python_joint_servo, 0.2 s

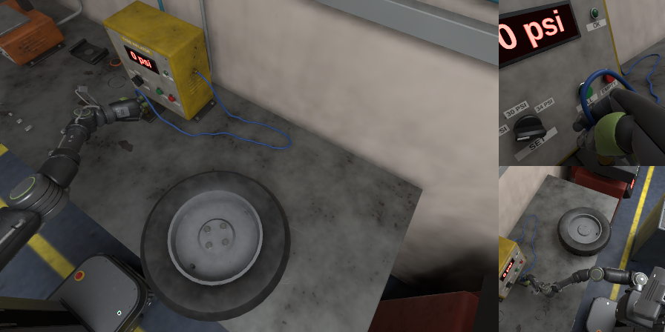R joints 90 -4 67 43 -147 -50 163, 747 78 91, 73 48 -48, 55 -84 1, 0, tips 11 52 110, 25 66 113, 5 68 114, -12 46 59, -25 44 53. Torso joints 730. Camera 395 -652 817, 41 28 -87, 56 -83 0
arm.servo_j([1.570, -0.068, 1.169, 0.752, -2.561, -0.865, 2.847])
arm.gripper.move(0.000)
arm.move_thumb(0.011, 0.052, 0.110)
arm.move_index(0.025, 0.066, 0.113)
arm.move_middle(0.005, 0.068, 0.114)
arm.move_ring(-0.012, 0.046, 0.059)
arm.move_little(-0.025, 0.044, 0.053)
torso.move(0.730)

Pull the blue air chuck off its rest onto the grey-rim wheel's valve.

arm.servo_j([1.589, -0.053, 1.176, 0.784, -2.541, -0.890, 2.843])
arm.move_thumb(0.024, 0.088, 0.084)
arm.move_index(0.024, 0.056, 0.111)
arm.move_middle(0.006, 0.045, 0.104)
arm.move_ring(-0.012, 0.046, 0.057)
arm.move_little(-0.025, 0.044, 0.052)
